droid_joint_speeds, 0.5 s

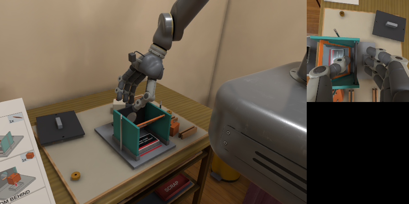R joints 43 56 35 106 -11 34 -29, 581 -2 164, 7 46 -88, 100 3 9, 40, tips 0 -33 176, 30 30 178, 0 30 178, -30 31 178. Torso joints 975. Base. Camera 19 363 504, 69 -57 -45, -61 -79 7

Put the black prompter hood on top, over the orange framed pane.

[-0.69, 0.13, -0.13, -0.67, -0.48, 0.63, -0.26, 0.74, 0.000, 0.000, 0.000, 0.000, 0.000, 0.000, 0.000, 0.000, 0.000, 0.000, 0.000, 0.000, 0.000, 0.000, 0.000, 0.000]
